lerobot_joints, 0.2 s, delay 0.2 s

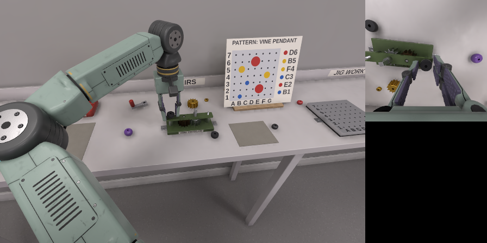R joints -55 105 75 97 73 103 121, 720 39 72, 0 0 -100, -23 97 0, 35. Torso joints 557. Camera 241 0 445, 76 0 -66, -1 -100 0
{"j1.pos": -55.3, "j2.pos": 105.3, "j3.pos": 74.9, "j4.pos": 96.7, "j5.pos": 72.7, "j6.pos": 102.5, "j7.pos": 121.2, "grip.pos": 29, "t1.pos": 557.4}

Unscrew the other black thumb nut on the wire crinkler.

{"j1.pos": -55.3, "j2.pos": 105.1, "j3.pos": 74.9, "j4.pos": 96.8, "j5.pos": 72.8, "j6.pos": 102.6, "j7.pos": 122.1, "grip.pos": 0, "t1.pos": 557.3}
